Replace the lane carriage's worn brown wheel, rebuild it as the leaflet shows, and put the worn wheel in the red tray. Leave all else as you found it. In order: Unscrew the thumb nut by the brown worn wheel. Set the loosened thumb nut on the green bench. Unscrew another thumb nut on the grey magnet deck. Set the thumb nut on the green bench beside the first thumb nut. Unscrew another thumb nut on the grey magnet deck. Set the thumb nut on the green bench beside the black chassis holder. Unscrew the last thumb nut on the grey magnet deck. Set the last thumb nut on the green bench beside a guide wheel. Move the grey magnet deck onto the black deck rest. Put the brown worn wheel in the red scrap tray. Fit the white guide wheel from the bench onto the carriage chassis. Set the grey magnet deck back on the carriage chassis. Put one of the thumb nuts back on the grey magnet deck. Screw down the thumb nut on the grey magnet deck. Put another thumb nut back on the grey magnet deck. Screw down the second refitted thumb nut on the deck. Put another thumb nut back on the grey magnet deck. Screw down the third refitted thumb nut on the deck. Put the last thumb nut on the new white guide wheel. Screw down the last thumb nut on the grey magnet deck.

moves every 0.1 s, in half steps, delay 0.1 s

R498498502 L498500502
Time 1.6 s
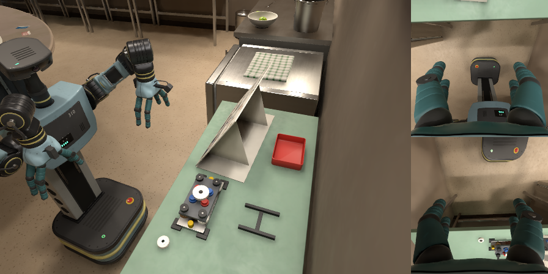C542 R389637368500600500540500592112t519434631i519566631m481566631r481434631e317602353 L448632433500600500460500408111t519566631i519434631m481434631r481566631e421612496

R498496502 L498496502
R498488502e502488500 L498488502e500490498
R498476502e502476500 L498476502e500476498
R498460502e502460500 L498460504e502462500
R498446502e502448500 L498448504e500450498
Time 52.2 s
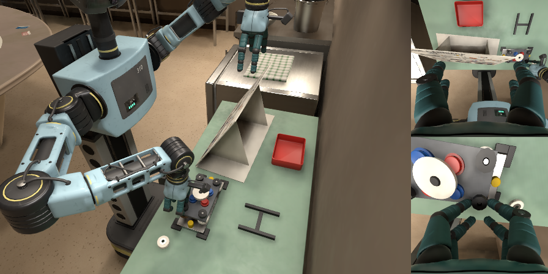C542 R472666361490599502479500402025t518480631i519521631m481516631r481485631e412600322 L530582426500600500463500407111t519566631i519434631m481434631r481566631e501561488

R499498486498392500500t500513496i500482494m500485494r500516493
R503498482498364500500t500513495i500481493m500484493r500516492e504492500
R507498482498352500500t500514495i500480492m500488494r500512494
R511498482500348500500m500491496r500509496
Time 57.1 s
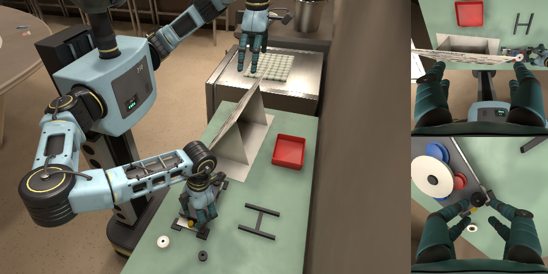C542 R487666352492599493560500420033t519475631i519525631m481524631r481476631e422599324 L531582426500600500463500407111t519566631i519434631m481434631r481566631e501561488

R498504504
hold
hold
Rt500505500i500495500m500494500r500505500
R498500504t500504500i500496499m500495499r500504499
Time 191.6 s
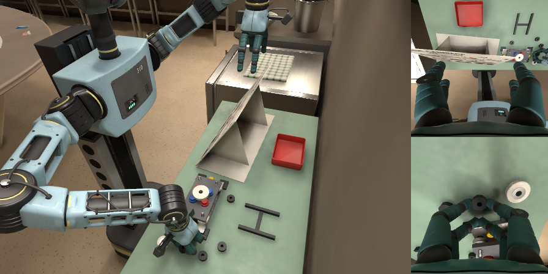C542 R478678338506599509418500558021t519481631i519519631m481505627r481492627e403598321 L530582426500600500463500407111t519566631i519434631m481434631r481566631e501562488

R500466502t500495500i500505500m500505500r500495500
R500440506t500483500i500517500m500523503r500480503
R505414522498496500500t500473500i500527500m500536504r500467504
R510402546496490502500t500466500i500535500m500545504r500457504
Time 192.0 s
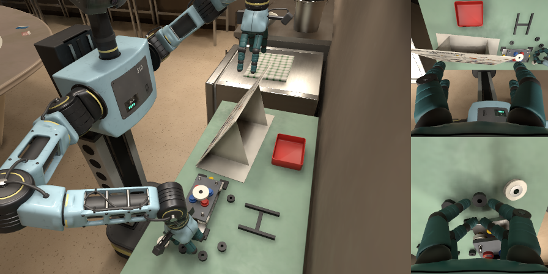C542 R479672338506599509418500558041t519470631i519528632m481517629r481482629e402597321 L530582426500600500463500407111t519566631i519434631m481434631r481566631e501562488

R521420581494484504500m500536501r500465501
R530448613492478506500i500516499e582458511
R537476635490474508500
R539494643490472506500
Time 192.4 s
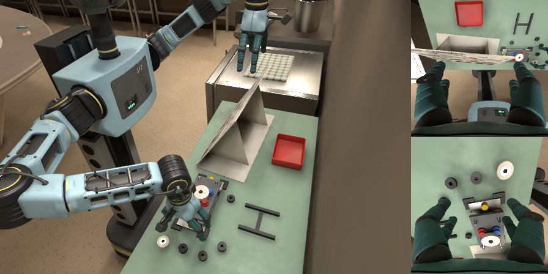C542 R482661349504600506414500551100t519441631i519558632m481556632r481444632e411592322 L530582426500600500463500407111t519566631i519434631m481434631r481566631e501561488

R535516631490474506500r500498500
R528534611492478504500
R517534575m500501500
R508522542498492500500
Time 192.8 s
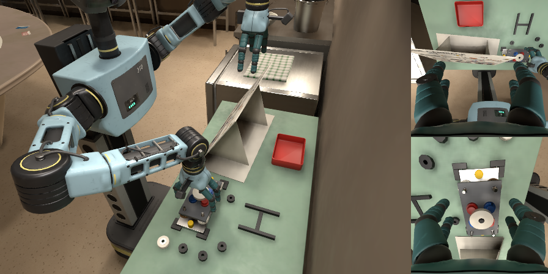C542 R488663368500600500408500539101t519441631i519559631m481558631r481441631e428589327 L531582426500600500463500407111t519566631i519434631m481434631r481566631e501561488

hold
hold
hold
hold
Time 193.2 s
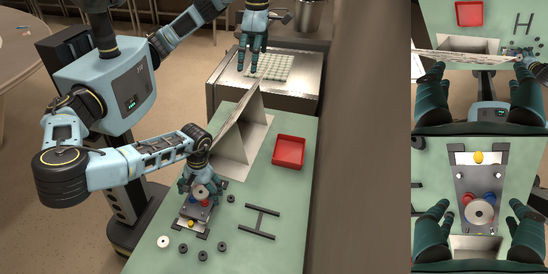C542 R489665372500600500407500537102t519441631i519559631m481559631r481441631e430589328 L530582426500600500463500407111t519566631i519434631m481434631r481566631e501561488

R500508502
R500516502e506500502
R498522502
R498524500
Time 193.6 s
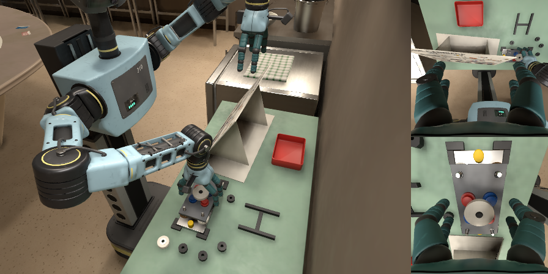C542 R489667372500600500407500537102t519441631i519559631m481559631r481441631e430589328 L531582426500600500463500407111t519566631i519434631m481434631r481566631e501561488

R498524502
R498522502
R500516502
hold
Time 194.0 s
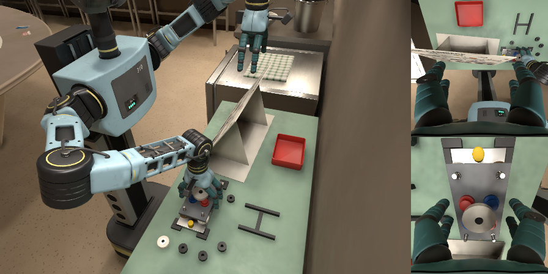C542 R489671372500600500407500537102t519441631i519559631m481559631r481441631e431590328 L531582426500600500463500407111t519566631i519434631m481434631r481566631e501561488

hold
hold
hold
Rt500506500i500495500m500494500r500505500
Rt500512500i500489500m500488500r500512500
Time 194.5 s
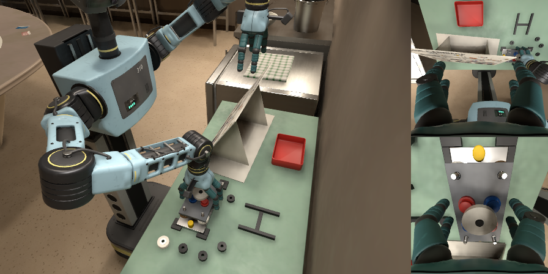C542 R489671372500600500407500537100t519442631i519558631m481558631r481442631e431591328 L531582426500600500463500407111t519566631i519434631m481434631r481566631e501561488

Rt500509500i500492500m500492500r500508500
Rt500510501i500484501m500484501r500516501
Rt500524499i500463497m500463497r500537497
Rt500538495i500443486m500443486r500556486
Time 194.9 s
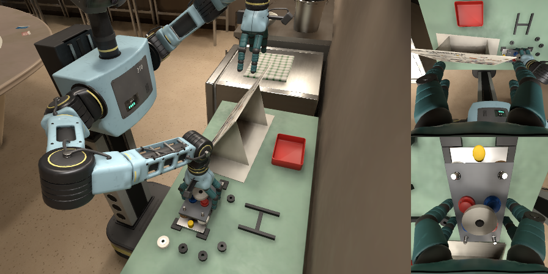C542 R489671372500600500407500537082t519451631i519549632m481549632r481451632e431591328 L531582426500600500463500407111t519566631i519434631m481434631r481566631e501561488

R498498502t500538494i500444485m500444485r500556485
R498488502t500534496i500447488m500447488r500551488
R498478502t500530497i500452491m500452491r500546491
R498468502t500527498i500456493m500456493r500542493
R498464502t500525498i500459494m500459494r500539494
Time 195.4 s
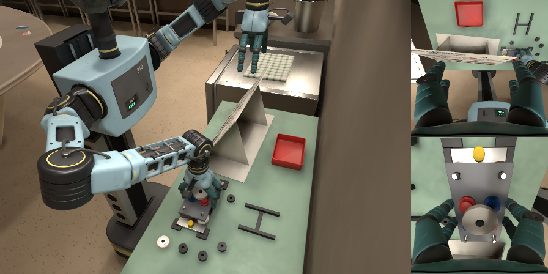C542 R489669372500600500407500537081t519452631i519549632m481549632r481452632e431590328 L531582426500600500463500407111t519566631i519434631m481434631r481566631e501561488

R498460502500500500500t499524499i500461495m500461495r500537495
R504456500t499523499i500463496m500463496r500536496
R534462487t500522499i500464496m500464496r500534496
R571472473e535490519
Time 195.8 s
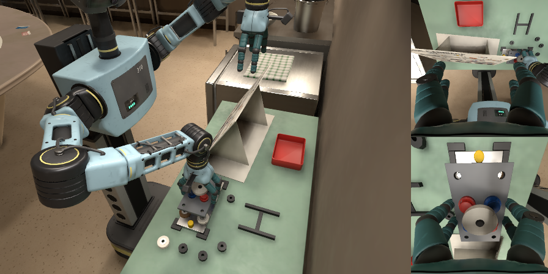C542 R490663371500600500407500537082t519452631i519549632m481550632r481452632e430588328 L530582426500600500463500407111t519566631i519434631m481434631r481566631e501561488

R601482462e557496530
R618490458t500521500r500533497e569502538
R622494456e574510545
R624496454e576516551
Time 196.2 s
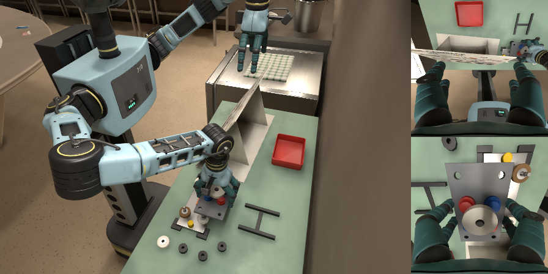C542 R506662365499600500407499537082t519452631i519549632m481549632r481452632e439588333 L531582426500600500463500407111t519566631i519434631m481434631r481566631e501561488

R622498454t500523499r500535496e580522559
R620502456t500524498i500462495m500462495r500537495e582528567
R608520460
R591542467
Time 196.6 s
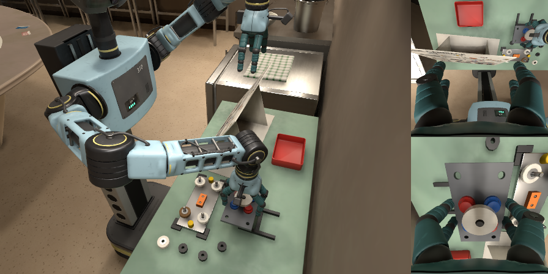C542 R525662357499600501407498536081t519452631i519549632m481549632r481452632e451592342 L531582426500600500463500407111t519566631i519434631m481434631r481566631e501561488

R561564478498502496500t500523499i500463496m500463496r500536496
R532576489t500522499i500464496m500464496r500534496
R512568496t500521500i500466497m500466497r500532497
R502552500
